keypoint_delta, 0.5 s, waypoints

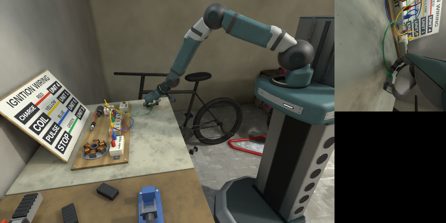R -118 503 1025, -11 83 55, -98 0 -19, 1, tips 17 35 106, 20 58 107, 7 44 64. Base. Camera 1327, -2 47 88, 100 5 0

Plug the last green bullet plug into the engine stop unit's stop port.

R484442522522527447531526457t502517490i501485490m500500500 B500500500
